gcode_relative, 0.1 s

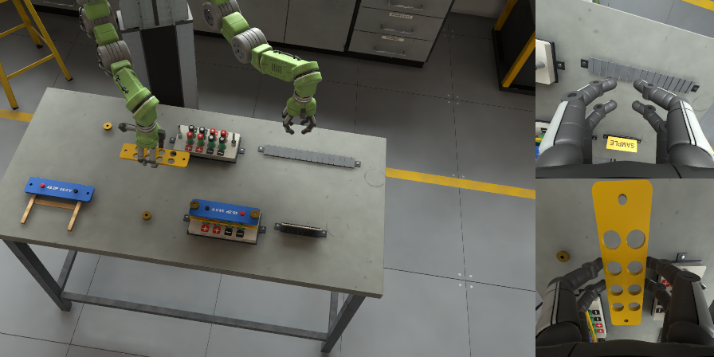R 514 -124 126, 1 0 -100, -91 42 -1, 52, tips 18 -34 146, 18 34 146, -18 34 146, -18 -34 146. L 541 364 154, 0 1 -100, 23 97 0, 22, tips 18 19 146, 18 -19 146, -18 -19 147, -18 19 146. Base. Camera 1531 -137 1548, -50 21 -84, 29 95 6

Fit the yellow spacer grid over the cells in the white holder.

T1 G91 G1 X-5.6 Y27.7 Z-0.1 A0.0 B0.0 C0.0 S37.6
